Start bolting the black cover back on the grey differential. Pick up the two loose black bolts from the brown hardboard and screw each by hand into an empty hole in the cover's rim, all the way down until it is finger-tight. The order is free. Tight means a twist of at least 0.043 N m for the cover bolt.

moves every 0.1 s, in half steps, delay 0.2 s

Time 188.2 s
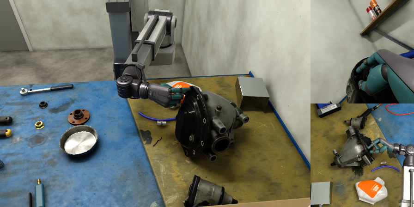C544 R528643418595519526531466411000t502536622i528559622m506535581r491531574l482531564e478647453

Rt511514497i494488496
Rt510508498i496492497
Rt509508498
R506500503500500500500t509508497i498497499
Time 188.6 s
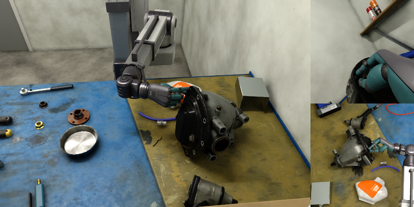C544 R527643418595519526531466411000t508540622i523551620m507537581r491531574l482531564e478647453

Ri497496499
Rt509509496i497496498
Rt508508496i497495498
Rt507508496
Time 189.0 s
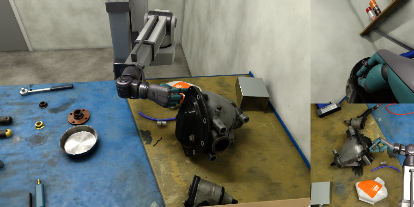C544 R527644418595518526531466411000t512542621i521552620m507536580r491531574l482531564e478647453

Ri498495498
Rt506507497
R504498504t503492502i498510502
Rt503489502i498512503
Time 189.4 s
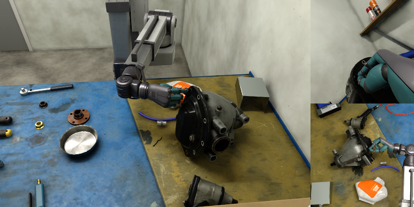C544 R528644418595519526531466411000t513542620i517552620m506536580r491531574l482531564e478647453

Rt502489502i499512503
Rt496494501i503506502
Rt491500500i509499500
Rt488505500i511495499
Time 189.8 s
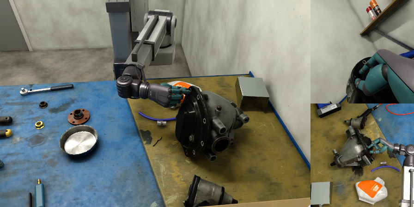C544 R528643418595519526531466411003t514532622i517564623m506535581r491531574l482531564e479647453

Rt491507500i508493499
Rt498508500i502493499
Rt506510498i497490497
Rt510513497i494488496
